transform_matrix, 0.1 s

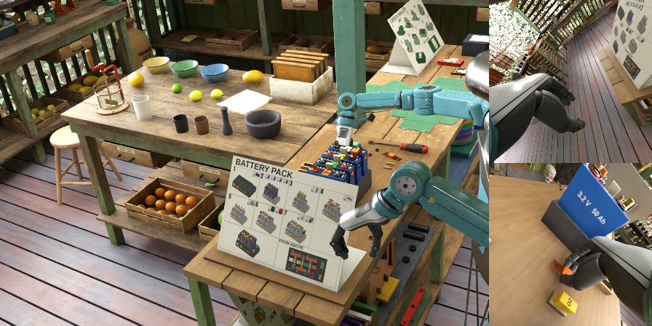R 554 -415 892, 0 0 -100, 26 96 0, 16, tips 15 33 124, 21 63 125, 4 63 125. L 449 431 1195, 0 0 -100, -100 -1 0, 43, tips 15 -18 125, 21 -76 126, 5 -76 126. Base. Camera 372 1424 2036, 25 -82 -51, -97 -22 -12
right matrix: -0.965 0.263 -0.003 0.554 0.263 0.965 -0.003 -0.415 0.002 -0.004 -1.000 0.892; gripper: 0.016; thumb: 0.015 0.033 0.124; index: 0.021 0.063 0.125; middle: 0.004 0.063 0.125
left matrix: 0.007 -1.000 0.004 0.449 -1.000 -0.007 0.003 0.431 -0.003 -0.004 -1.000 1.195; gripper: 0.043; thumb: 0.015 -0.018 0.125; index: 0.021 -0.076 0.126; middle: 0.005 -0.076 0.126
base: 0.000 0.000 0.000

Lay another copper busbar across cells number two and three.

right matrix: -0.962 0.272 -0.003 0.552 0.272 0.962 -0.003 -0.413 0.002 -0.004 -1.000 0.927; gripper: 0.001; thumb: 0.017 0.052 0.117; index: 0.020 0.051 0.121; middle: 0.004 0.056 0.122
